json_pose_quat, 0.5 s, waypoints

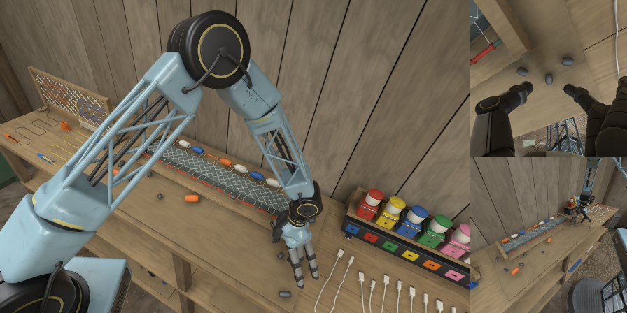R 358 -550 75, 3 2 -100, -88 -48 -4, 59, tips 0 -43 175, 30 125 157, 0 40 178, -30 124 157. Base. Camera -111 -324 878, 76 -4 -65, 1 -100 7
{"arm": {"position": [0.358, -0.550, 0.075], "rotation": [0.015, -0.859, 0.511, -0.009], "gripper": 0.059, "thumb": [0.000, -0.043, 0.175], "index": [0.030, 0.125, 0.157], "middle": [0.000, 0.040, 0.178], "ring": [-0.030, 0.124, 0.157]}, "base": [0.000, 0.000, 0.000]}

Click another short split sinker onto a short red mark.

{"arm": {"position": [0.358, -0.550, 0.046], "rotation": [0.015, -0.881, 0.472, -0.008], "gripper": 0.039, "thumb": [0.000, -0.031, 0.176], "middle": [0.000, 0.029, 0.178]}}
